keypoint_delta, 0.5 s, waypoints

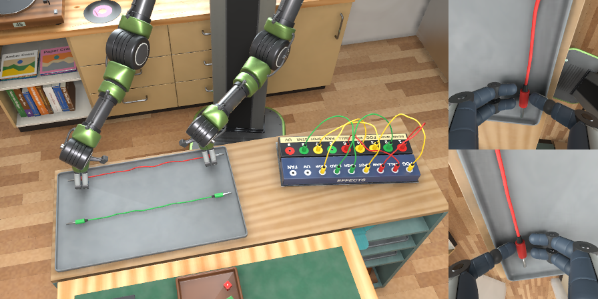R -478 1262 793, -16 98 -8, 17 -5 -98, 19, tips 0 -19 130, 12 17 130, -12 17 130. L -54 1260 885, 13 99 -2, -19 5 98, 17, tips 0 17 129, 12 -17 131, -12 -17 130. Base. Camera 1269, 0 81 59, 100 0 0

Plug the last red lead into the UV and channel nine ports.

R500503500502499483497500515t500508500i500491500m500491501 L500504503505500481499501515t500497500i500505499m500509500 B500500500
